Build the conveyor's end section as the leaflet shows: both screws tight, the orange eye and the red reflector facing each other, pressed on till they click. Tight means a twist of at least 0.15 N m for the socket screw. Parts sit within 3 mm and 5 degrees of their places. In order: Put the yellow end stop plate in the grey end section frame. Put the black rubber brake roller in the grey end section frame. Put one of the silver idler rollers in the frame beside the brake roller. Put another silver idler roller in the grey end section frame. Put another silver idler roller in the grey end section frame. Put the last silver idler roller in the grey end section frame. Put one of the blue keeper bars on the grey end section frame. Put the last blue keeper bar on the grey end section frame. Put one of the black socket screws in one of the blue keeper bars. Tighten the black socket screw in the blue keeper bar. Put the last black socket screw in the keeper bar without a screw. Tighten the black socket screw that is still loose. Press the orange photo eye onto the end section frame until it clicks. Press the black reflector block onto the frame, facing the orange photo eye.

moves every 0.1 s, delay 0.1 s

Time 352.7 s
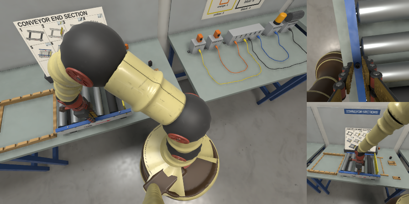C564 R414700320500600500468500595019e477551294

R501499500500442500500
R502499500500442500500
R502498500500442500500
R502498500500443500500
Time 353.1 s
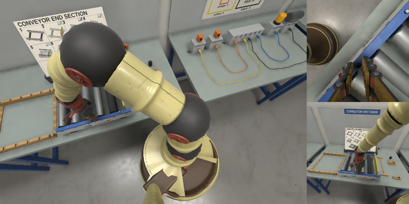C564 R414700320500600500408500540019e477551294

R501498500500443500500
R501498500500442500500
R501498500500442500500
R502498499500442500500
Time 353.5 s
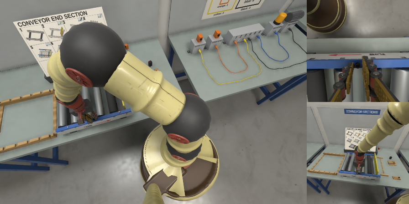C564 R414700320500600500409500458019e477551294

R502498499500442500500
R502499500500442500500
R501499500500443500500
R501499500500443500500
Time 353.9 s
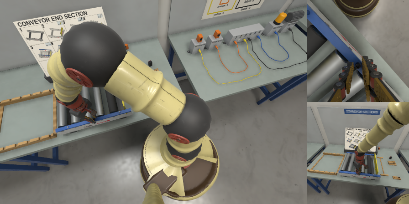C564 R414700320500600500472500404019e477551294

R501498500500442500500
R502498500500442500500
R502498500500442500500
R502498500500442500500
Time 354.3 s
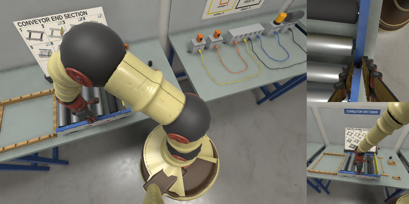C564 R414700320500600500553500415019e477551294

R501498500500442500500
R501498500500443500500
R501499499500443500500
R501498499500442500500
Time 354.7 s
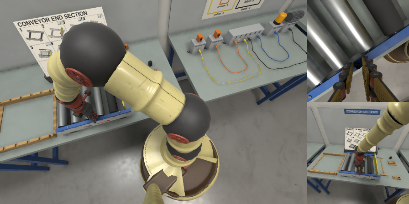C564 R414700320500600500599500483019e477551294

R502498500500443500500
R502500500500448501500
R502502500500455501481
R501501500500472500500
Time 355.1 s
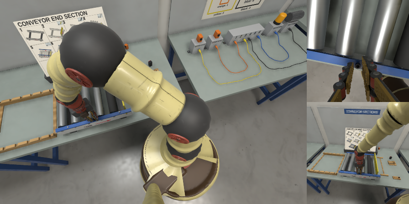C564 R414700320500600500580500560019e477551294

R501499500500489500500
hold
R502498500500503500500
R501498499500516500500
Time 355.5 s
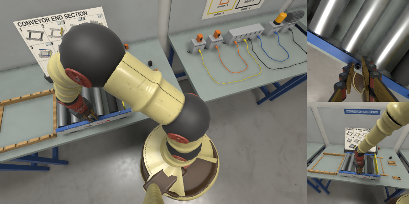C564 R414701320500600500562500578015e477551294

R501498500500532500500
R501498500500546500500
R501498500500554500500
R501498500500557500500
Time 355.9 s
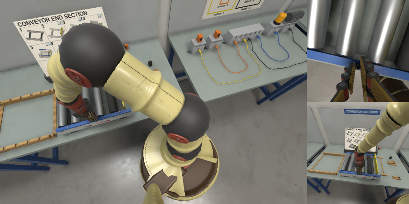C564 R414701320500600500588500547011e477551295

R501498500500558500500
R501498500500558500500
R501498500500558500500
R501498500500558500500
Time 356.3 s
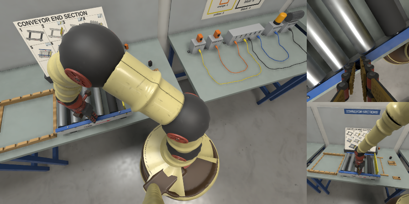C564 R414701320500600500594500465010e476551295

R501498500501557500500
R501498500501557501500
R501497500500558501500
R501497500500558501500
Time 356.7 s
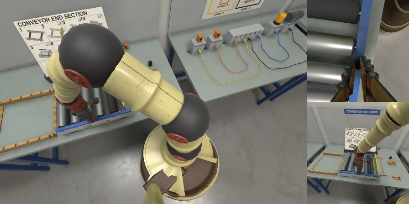C564 R414701320501600500536500407010e476551295

R502497500500558500500
R502497500500557501500
R502497500500557501500
R502497500500558500500
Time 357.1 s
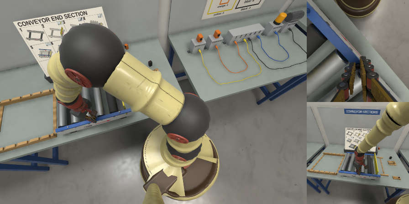C564 R414701320500600500454500411010e477551295

R502497500500558500500
R502497500500558501500
R502497500501558500500
R501497500501557500500
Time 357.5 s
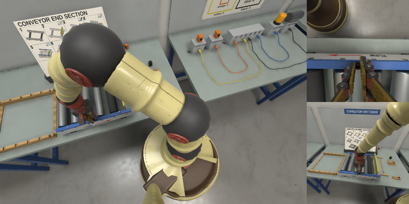C564 R415701320500600500403500475010e477551295

R501497500500557500500
R501497500500558501500
R501497500501558500500
R501497500501558500500
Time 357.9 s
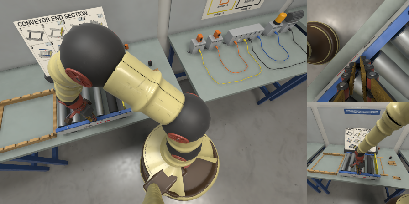C564 R415701320500600499417500556010e477551295

R501497500501557500500
R501497500500553500500
R501497500501545500514
R501497500501528500509
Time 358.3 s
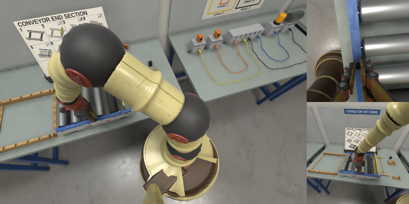C564 R414701320500600499484501599010e477551295

R501497500500511501500
hold
R502498500500500500500
hold
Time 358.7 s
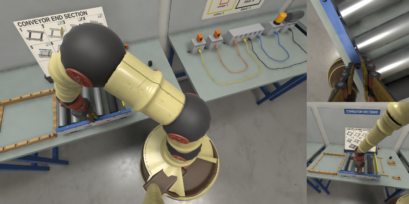C564 R414701320499600500510500600019e477551295

hold
hold
hold
R502496500500484500500
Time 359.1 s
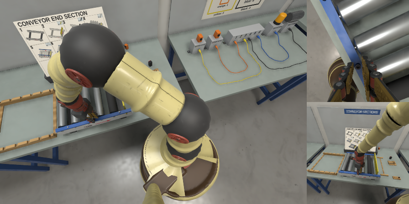C564 R414701320500600500510500600019e477551295

R501494500500466500500
R501495500500453500500
R501497500500446500500
R502498500500443500500
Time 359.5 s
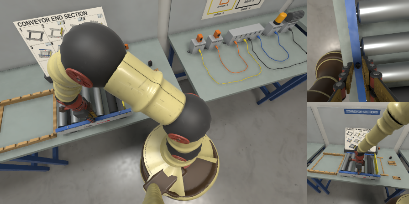C564 R414700320500600500468500595019e477551294

R502498500500442500500
R502499500500442500500
R501499500500442500500
R501499500499443500500
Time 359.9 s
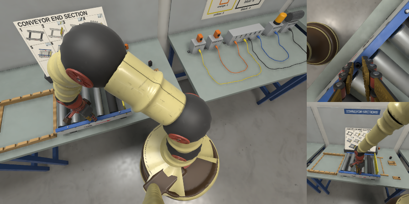C564 R414700320500600500408500540019e477551294

R501498500499443500500
R502498500500442500500
R502498500500442500500
R502498499500442500500
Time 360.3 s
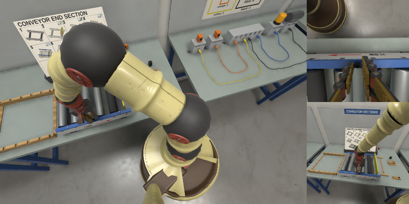C564 R414700320500600500409500458019e477551294

R501498500500442500500
R501498500500442500500
R501499500500443500500
R502499500500443500500
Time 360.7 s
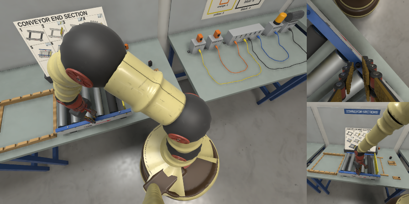C564 R414700320500600500472500404019e477551294

R502498500500442500500
R502498500500442500500
R501498500500442500500
R501499499500442500500
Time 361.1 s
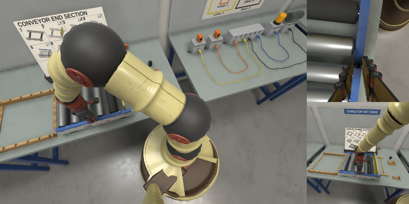C564 R414700320500600500553500415019e477551294

R501498499500443500500
R502498500500443500500
R502498500500442500500
R502498500500442500500
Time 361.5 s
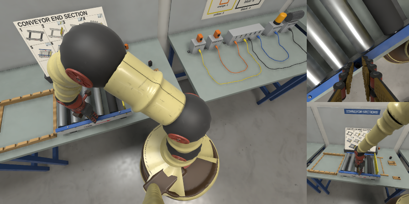C564 R414700320500600500599500483019e477551294

R501499500500443500500
R501500500500448500500
R501501500500456500481
R502500500500472500500
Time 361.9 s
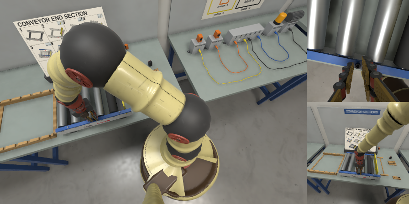C564 R414700320500600500580500560019e477551294

hold
R502498499500498500500
R501498499500502500500
R502498500500516500500
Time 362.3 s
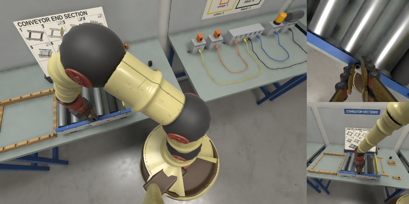C564 R414701320500600500562500578012e477551294

R502498500500533500500
R502498500500547500500
R502498500500554501500
R502498500500557501500
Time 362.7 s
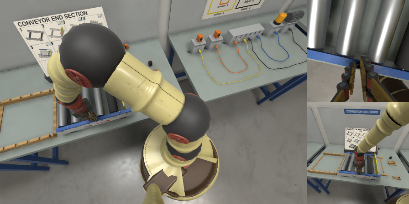C564 R414701320500600500589500546010e477551294

R502498500500558500500
R502498500500558500500
R502498500500558500500
R502499500500557500500
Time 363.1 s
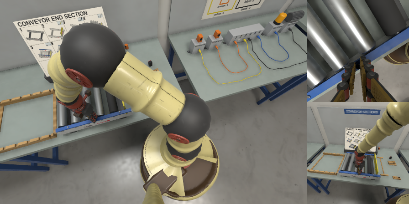C564 R414701320500600500594500465009e477551294

R502499500500557500500
R502498500500558500500
R502498500500558500500
R502498500500558500500
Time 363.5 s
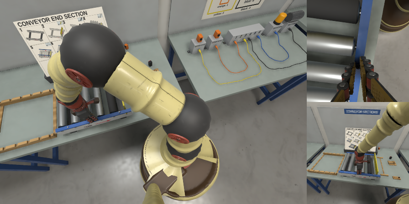C564 R414701320500600500536500407009e477551294

R502498500500558500500
R502498500500557500500
R501498500500557500500
R501498500500558500500
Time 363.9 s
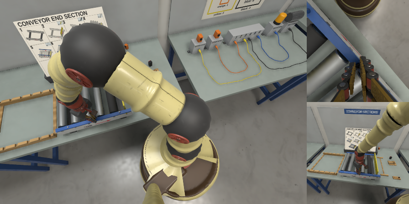C564 R414701320500600500454500411009e477551295

R501498500500558500500
R501498500500558500500
R501499500500558500500
R501499500501557500500
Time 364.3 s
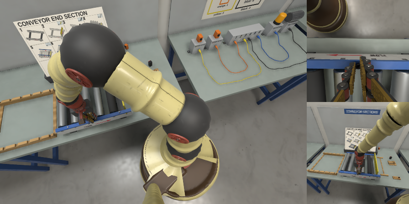C564 R414701320500600500403500475009e477551295

R501499500501557500500
R501498500501558501500
R501498500500558501500
R501498500500557500500
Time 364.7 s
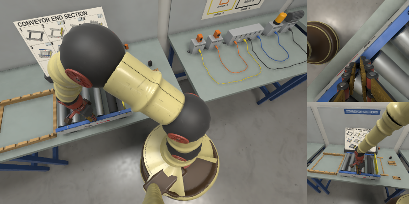C564 R414701320500600500417500556009e477551295

R501498500500557500500
R501499500501553500500
R501499500501546500514
R501498500501528500509
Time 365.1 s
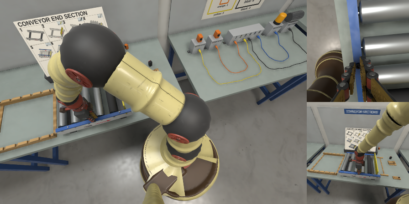C564 R414701320500600500484501599009e477551295

R502498500500511500500
hold
hold
R502499500
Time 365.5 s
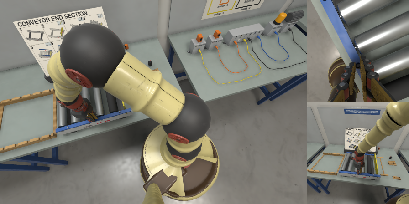C564 R414701320500600499510501600012e477551295

hold
hold
hold
R501496500500484501500
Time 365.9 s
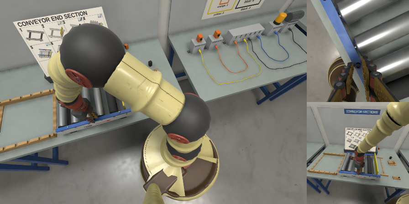C564 R414701320501600500510500600019e477551295

R501494501500467501500
R501495501500455500500
R502497500500449500500
R501499499500445500500
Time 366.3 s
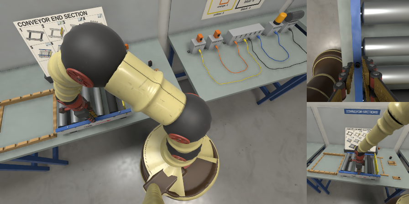C564 R414700320500600500461500592019e477551294

R501499500500444500500
R502498500500444500500
R502498500500445500500
R502498500500445500500
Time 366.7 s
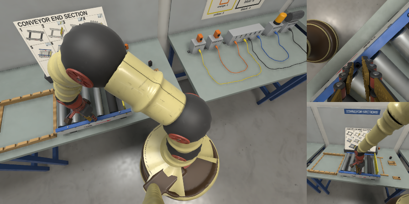C564 R414700320500600500406500534019e478551294

R501499500500444500500
R501498500500444500500
R501498500500444500500
R502498500500444500500
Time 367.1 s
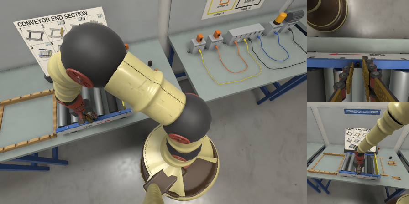C564 R414700320500600500411500455019e477551294

R502499500500445500500
R502498500500445500500
R501498499500444500500
R501498499500444500500
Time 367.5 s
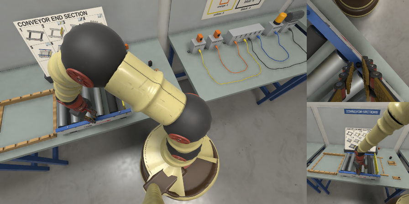C564 R414700320500600500471500404019e478551294

R501499500500445500500
R502499500500445500500
R502498500500444500500
R502499500500444500500
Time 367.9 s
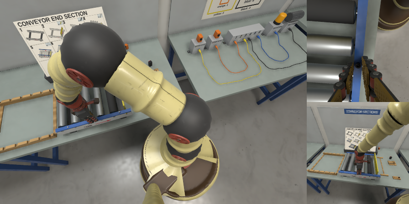C564 R414700320500600500550500413019e477551294

R501501500500445500500
R501503500500450500500
R501503500500457500481
R501501500500473500500
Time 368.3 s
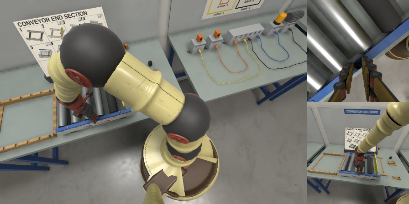C564 R414701320500600500596500472019e477551295

R502499499
R502499499500498500500
R502499499500502500500
R502499500500516500500
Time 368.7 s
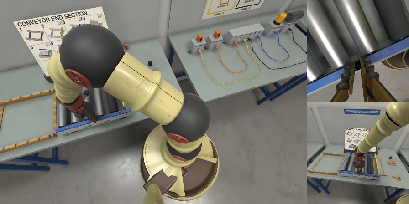C564 R414702320500600500599500488011e476552295

R501498500500533500500
R501498500500546500500
R501498500500553500500
R502498500500556500500
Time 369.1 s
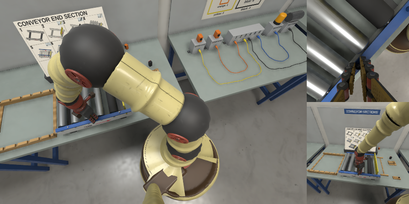C564 R414702320500600500580500441010e476552295

R502499500500557500500
R502499500500557500500
R502499500500557500500
R502499500500558500500
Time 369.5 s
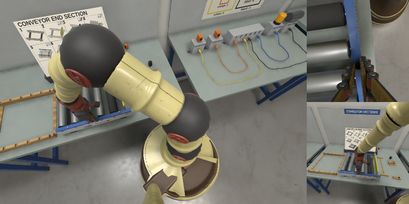C564 R414702320500600500511500401010e476552295

R502499500500557500500
R502499500500553500500
R501499500500545500514
R501499500500528500509
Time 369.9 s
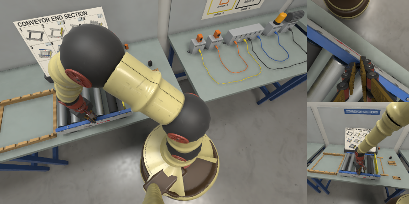C564 R414702320500600500437500423010e476552295

R501499500500511500500
hold
R501499500500500500500
hold
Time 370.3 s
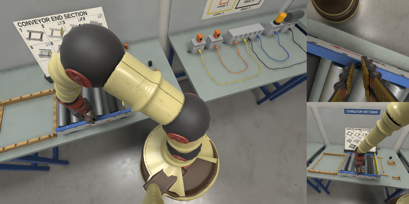C564 R414702320500600500424500435019e476552295

hold
hold
hold
R501499500500483500500
R501499499500466500500
